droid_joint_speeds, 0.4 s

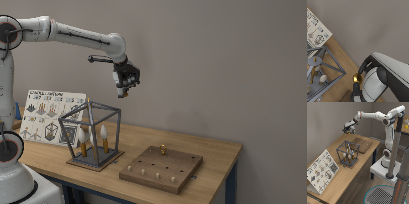R joints 6 6 102 19 53 -72, 642 46 285, 3 1 -100, 83 55 3, 20, tips 24 38 154, 24 94 156, 9 64 89, -14 60 80, -31 59 73. Torso joints 576. Base. Camera -231 -965 680, 69 65 -31, 67 -74 -6

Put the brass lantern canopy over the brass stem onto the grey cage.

[-0.35, -0.44, 0.34, -0.22, -0.11, 0.54, 0.97, 0.000, 0.000, 0.000, 0.000, 0.000, 0.000, 0.000, 0.000, 0.000, 0.000, 0.000, 0.000, 0.000, 0.000, 0.000, 0.000, 0.000, 0.000, 0.000]
